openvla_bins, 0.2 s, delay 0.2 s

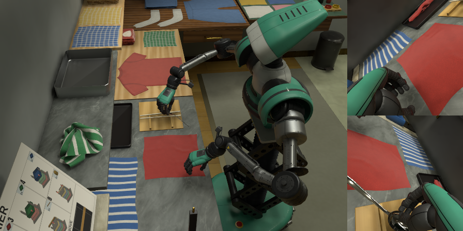R -32 -18 1716, 0 74 67, -60 54 -60, 0, tips 15 42 123, 21 55 125, 5 54 125, -13 51 121, -28 53 110. L 103 238 1440, 0 74 67, 100 6 -6, 32, tips 15 -24 124, 21 -71 125, 4 -71 125, -12 -72 122, -28 -74 109. Base. Camera 1210, 0 -75 -66

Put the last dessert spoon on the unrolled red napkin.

132 141 115 128 146 143 0 128 128 128 128 128 128 128 128 128 128 128 128 128 128 128 129 128 120 128 130 130 74 127 129 128 128 129 128 128 128 128 128 128 128 128 128 128 128 128 128
